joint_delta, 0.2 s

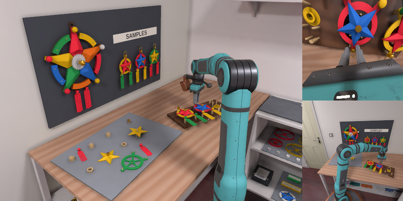R joints 64 6 102 0 71 -52, 342 -584 66, 0 0 -100, 22 97 1, 20. Camera 85 719 708, 36 -82 -44, -92 -39 -1

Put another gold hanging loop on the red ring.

R500499499500502500508
